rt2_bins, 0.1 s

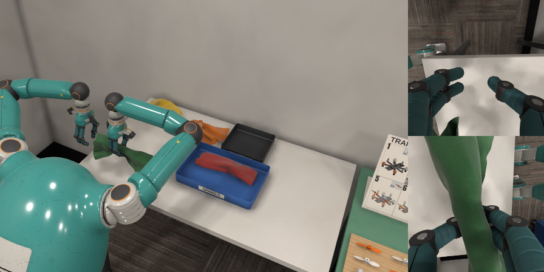R 387 -2 110, -3 0 -100, -100 6 3, 0, tips 0 -12 143, 12 2 146, -12 0 145. L 416 171 91, 1 0 -100, 100 -9 1, 32, tips 0 25 146, 12 -24 147, -12 -24 147. Base. Camera -546 -745 1163, 71 29 -64, 42 -91 5

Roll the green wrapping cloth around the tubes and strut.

0 128 128 128 128 128 128 255 128 128 128 128 128 128 128 128 128 128 128 128 128 128 128 191 128 128 128 128 128 128 128 128 128 128 128 128
